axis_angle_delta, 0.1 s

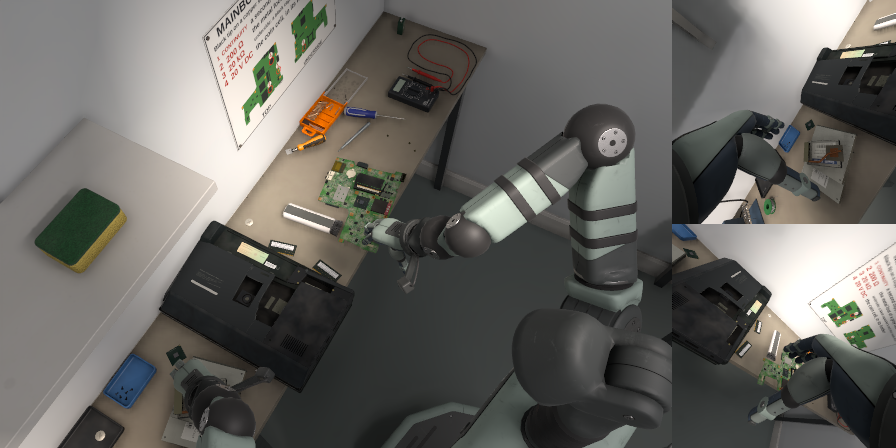R 429 -126 990, 0 0 -100, 100 0 0, 81, tips 13 -10 103, 18 89 104, 3 90 105, -11 90 102. L 494 269 990, 0 0 -100, -100 0 0, 81, tips 13 10 103, 18 -89 104, 3 -89 105, -11 -90 102. Base. Camera 150 265 1971, 35 -34 -87, -73 -68 -4

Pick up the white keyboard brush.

right position: 0.1 -0.2 0.0; rotation: 0.98 0.02 0.19 0.1
left position: 0.1 -0.2 0.0; rotation: 1.00 -0.06 0.00 0.2
base: 2.0 -4.2 2.3
